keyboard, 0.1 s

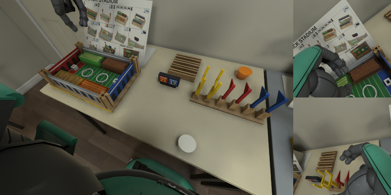R 372 139 160, -80 50 34, 47 17 86, 74, tips 15 2 125, 23 92 125, 6 91 125, -10 40 66, -21 39 60. L -230 168 408, 1 100 -3, -43 -2 -90, 22, tips 15 -28 124, 24 -65 126, 6 -65 126, -10 -40 66, -21 -39 59. Base. Head 26 48. Camera 460, -5 82 56, 100 7 0

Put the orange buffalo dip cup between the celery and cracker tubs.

R> a4 r14 w15 e3 j13
